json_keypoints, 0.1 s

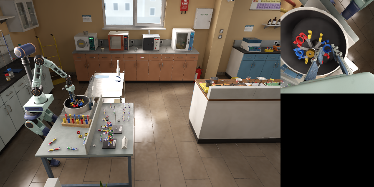R 346 138 178, 1 1 -100, -86 51 0, 33. Base. Camera 1115 -1753 1351, 4 86 -51, 100 -4 1
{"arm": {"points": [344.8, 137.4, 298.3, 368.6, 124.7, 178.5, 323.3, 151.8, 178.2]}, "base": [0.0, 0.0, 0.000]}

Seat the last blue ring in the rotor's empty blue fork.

{"arm": {"points": [344.7, 136.3, 290.3, 365.5, 124.9, 170.4, 326.0, 149.4, 170.2]}, "base": [-0.2, 0.1, 0.000]}
